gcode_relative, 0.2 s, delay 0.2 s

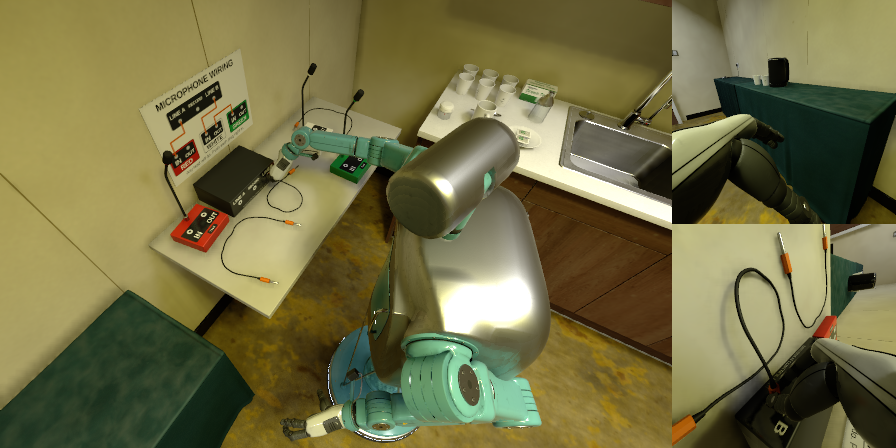R 572 -493 51, 53 -37 -76, 28 92 -26, 2, tips 18 34 124, 17 56 126, 6 45 63. L 283 249 -25, 56 -32 -76, -63 -77 -14, 96, tips 15 12 123, 21 -106 124, 4 -106 125. Base. Camera 233 378 960, 5 -60 -80, -99 -16 6

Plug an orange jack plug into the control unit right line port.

T1 G91 G1 X0.0 Y0.0 Z0.0 A0.0 B0.0 C0.0 S0.0
